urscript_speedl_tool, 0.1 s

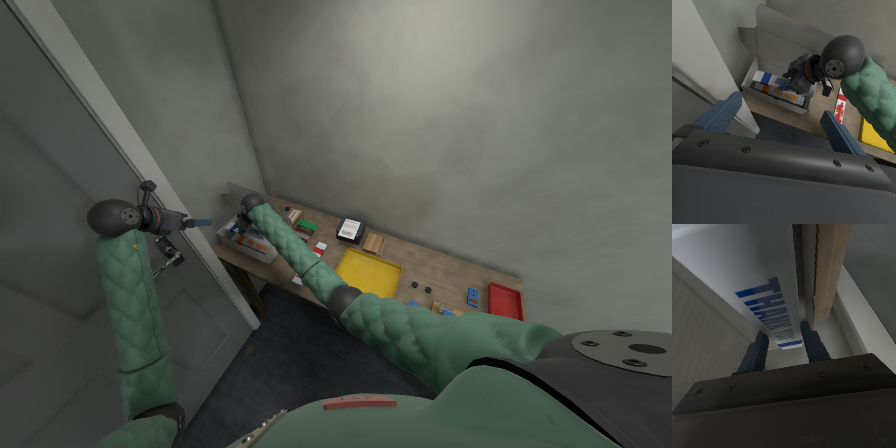R -399 739 671, -45 87 22, -43 0 -90, 45. L -456 506 503, 19 69 69, 96 0 -27, 110. Base. Head -13 46. Camera 866, 0 73 69, 100 0 0

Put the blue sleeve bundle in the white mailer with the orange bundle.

speedl(in_tool([0.069, -0.011, 0.117, 0.00, 0.00, 0.00]), a=5) # right
rq_move(159) # right
speedl(in_tool([0.000, 0.000, 0.000, 0.00, 0.00, 0.00]), a=5) # left
rq_move(0) # left
set_base([0.000, 0.000, 0.00])
set_head([0.00, 0.00])
